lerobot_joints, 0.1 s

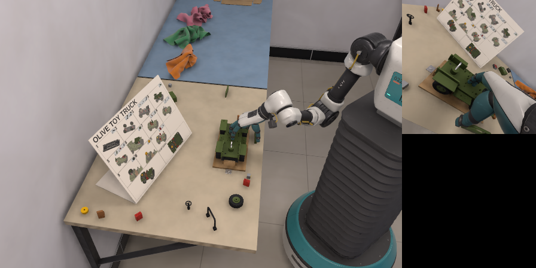R joints 8 11 119 -16 -96 42, 429 -348 850, 2 -2 -100, 70 -71 3, 87, tips 15 -4 125, 24 98 125, 7 98 124, -10 40 66, -22 39 60. Torso joints 310. Base. Camera 1165 391 1877, -41 -59 -70, -82 58 -1
{"j1.pos": 8.2, "j2.pos": 11.4, "j3.pos": 118.6, "j4.pos": -16.2, "j5.pos": -95.6, "j6.pos": 41.7, "grip.pos": 91, "thumb_x.pos": 15.1, "thumb_y.pos": -4.2, "thumb_z.pos": 124.6, "index_x.pos": 24.0, "index_y.pos": 97.8, "index_z.pos": 125.3, "middle_x.pos": 6.7, "middle_y.pos": 98.1, "middle_z.pos": 123.8, "ring_x.pos": -9.9, "ring_y.pos": 39.9, "ring_z.pos": 65.6, "little_x.pos": -21.6, "little_y.pos": 39.2, "little_z.pos": 59.9, "t1.pos": 309.9, "forward.pos": 0.0, "left.pos": 0.0, "turn_left.pos": 0.0}

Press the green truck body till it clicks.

{"j1.pos": 7.0, "j2.pos": 11.7, "j3.pos": 116.9, "j4.pos": -15.0, "j5.pos": -94.1, "j6.pos": 42.9, "grip.pos": 90, "thumb_x.pos": 14.9, "thumb_y.pos": -4.1, "thumb_z.pos": 124.7, "index_x.pos": 24.0, "index_y.pos": 97.6, "index_z.pos": 125.3, "middle_x.pos": 6.5, "middle_y.pos": 98.5, "middle_z.pos": 125.4, "ring_x.pos": -9.9, "ring_y.pos": 39.5, "ring_z.pos": 65.0, "little_x.pos": -21.4, "little_y.pos": 39.2, "little_z.pos": 59.9, "t1.pos": 309.4, "forward.pos": -0.1, "left.pos": 0.0, "turn_left.pos": 0.0}
